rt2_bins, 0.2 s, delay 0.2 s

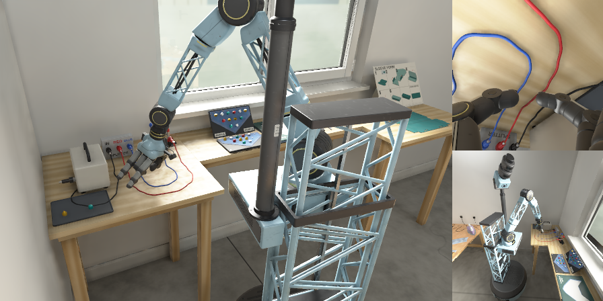R 436 484 60, 20 24 -95, -62 78 7, 24, tips 0 -25 158, 30 125 157, 0 23 160, -30 119 162. Base. Camera -785 579 773, 84 -29 -46, -31 -95 3

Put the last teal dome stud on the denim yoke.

0 109 162 127 123 133 145 214 128 128 128 128 128 128 128 128 128 128 128 128 128 128 128
